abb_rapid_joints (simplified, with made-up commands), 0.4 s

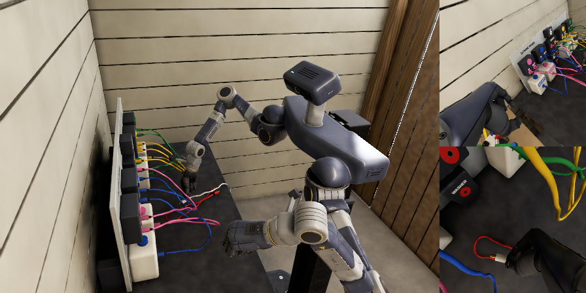R joints 62 100 -127 100 95 -39 119, 454 -269 65, 11 70 -71, 19 -72 -67, 0, tips 15 35 126, 16 52 126, 7 45 65, -10 42 58, -22 41 53. L joints 82 76 -39 100 103 -95 -5, 406 342 386, 12 -25 -96, -88 43 -22, 12, tips 15 -28 124, 16 -66 125, 6 -44 75, -10 -40 66, -21 -39 59. Torso joints 606. Base. Camera 598 864 1014, -22 -83 -51, -97 24 2
T_ROB_R: MoveAbsJ [62.0,99.9,-126.5,99.6,94.7,-38.8,118.7], v10, fine, tool0;
T_ROB_R: g_MoveTo 0.0;
T_ROB_R: Set_thumb [14.8,34.7,125.9];
T_ROB_R: Set_index [16.5,52.0,125.8];
T_ROB_R: Set_middle [6.5,44.7,65.5];
T_ROB_R: Set_ring [-9.9,42.4,58.2];
T_ROB_R: Set_little [-21.7,40.9,52.9];
T_ROB_L: MoveAbsJ [81.7,76.3,-38.5,99.9,102.9,-95.1,-5.1], v10, fine, tool0;
T_ROB_L: g_MoveTo 12.4;
T_ROB_L: Set_thumb [14.5,-27.6,124.2];
T_ROB_L: Set_index [15.5,-66.1,125.3];
T_ROB_L: Set_middle [6.4,-43.9,74.8];
T_ROB_L: Set_ring [-9.9,-39.9,66.1];
T_ROB_L: Set_little [-21.3,-39.3,59.4];
Set_torso [605.6];
Set_base [0.0,0.0,0.0];

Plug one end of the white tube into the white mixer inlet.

T_ROB_R: MoveAbsJ [56.5,98.8,-124.1,95.9,83.7,-40.8,145.4], v150, fine, tool0;
T_ROB_R: Set_thumb [16.1,46.8,122.9];
T_ROB_R: Set_index [18.4,42.3,122.9];
T_ROB_R: Set_middle [6.6,44.6,64.8];
T_ROB_R: Set_ring [-10.0,42.4,58.1];
T_ROB_R: Set_little [-21.3,41.0,53.0];
T_ROB_L: g_MoveTo 12.3;
T_ROB_L: Set_thumb [14.7,-28.0,124.2];
T_ROB_L: Set_index [15.4,-66.1,125.3];
T_ROB_L: Set_middle [6.3,-43.9,74.7];
T_ROB_L: Set_ring [-10.0,-39.9,65.5];
T_ROB_L: Set_little [-20.7,-39.3,58.6];
